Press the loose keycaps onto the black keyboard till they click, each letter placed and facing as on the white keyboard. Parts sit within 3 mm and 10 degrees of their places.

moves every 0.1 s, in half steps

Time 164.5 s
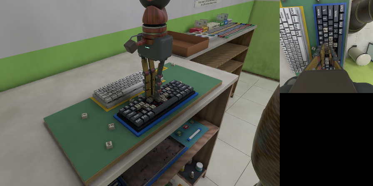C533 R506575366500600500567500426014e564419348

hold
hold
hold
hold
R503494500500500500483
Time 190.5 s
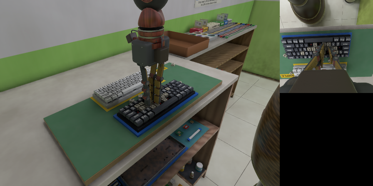C533 R504575358500600500426500433017e563419343

hold
hold
hold
R503494500500500500483
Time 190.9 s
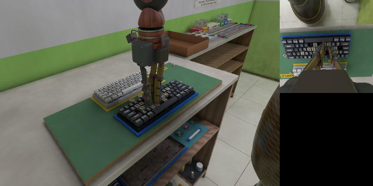C533 R504575358500600500426500433017e563419343

R503492500
hold
R501496498
hold
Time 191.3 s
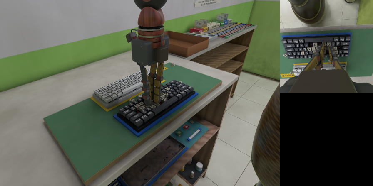C533 R503574357500600500426500433013e563419343

hold
hold
hold
hold
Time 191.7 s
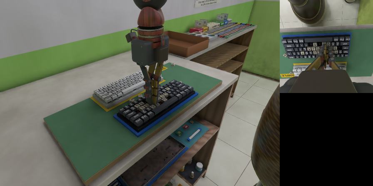C533 R503574357500600500426500433000e563419343

hold
R503508500
R503520500
R503524500
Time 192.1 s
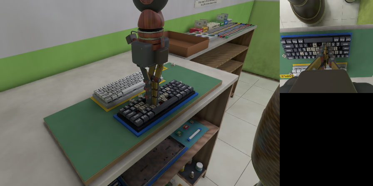C533 R503575357500600500426500433000e562420343

R503530500
R503532500
hold
hold
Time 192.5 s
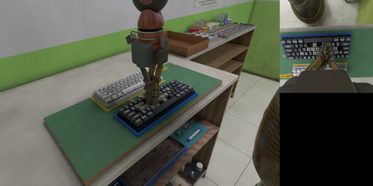C533 R503575357500600500426501433000e561420343

R503524500499500502516
R504512501
R505490504500502503500
R507466513502506501500
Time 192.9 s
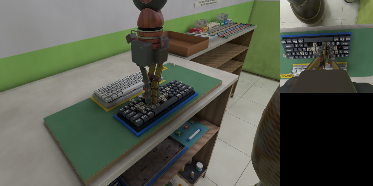C533 R503574358500600500425500434008e562420343

R514460537502516501500
R520468559499524502500
R523484581499530502500
R520494597500534500500
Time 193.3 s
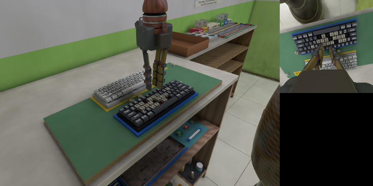C533 R507569373499600499414499450022e567416349

R521498603501534498500
R523496604501534498500
R525496604503534500500
R525496604503534500500
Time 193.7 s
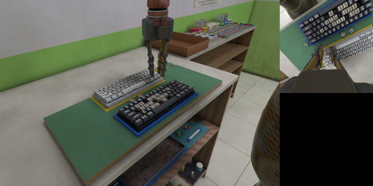C533 R511569396500600499403500474022e569418360

R523496604503534500500
R521498603503534500500
R519504589503530500500
R517512569500526500500
